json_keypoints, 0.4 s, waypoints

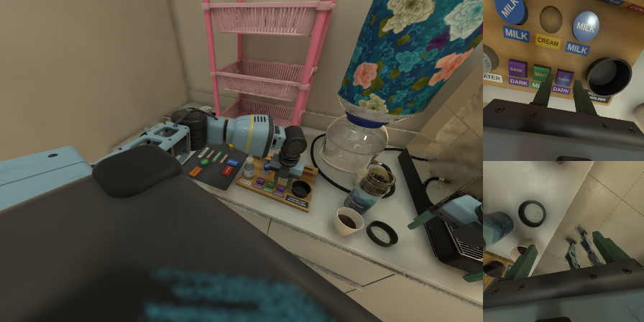R 450 -216 162, 0 0 -100, -56 -83 0, 100. L 488 178 49, 0 0 -100, 20 -98 0, 36. Base. Head 39 43. Camera 72 51 549, 57 45 -68, 62 -78 0
{"right": {"points": [450.0, -216.0, 282.2, 483.6, -166.2, 162.3, 416.3, -265.5, 162.2]}, "left": {"points": [487.6, 178.2, 169.2, 493.6, 150.8, 49.1, 482.3, 206.1, 49.2]}, "base": [0.0, 0.0, 0.000], "head": [0.672, 0.753]}

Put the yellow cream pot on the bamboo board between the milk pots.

{"right": {"points": [449.8, -216.1, 281.4, 483.5, -166.2, 161.6, 416.1, -265.4, 161.3]}, "left": {"points": [513.7, 325.2, 195.9, 533.1, 301.3, 76.5, 520.8, 356.3, 76.8]}}
